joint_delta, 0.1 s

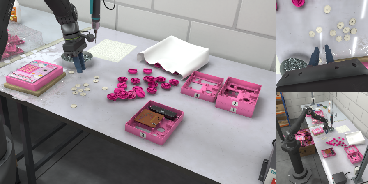R joints -64 54 76 -18 53 106, 337 519 794, 21 -13 -97, -51 -86 0, 22. Camera 199 -626 1364, 28 82 -50, 96 -28 8

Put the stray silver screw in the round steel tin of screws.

R500504500499496501500
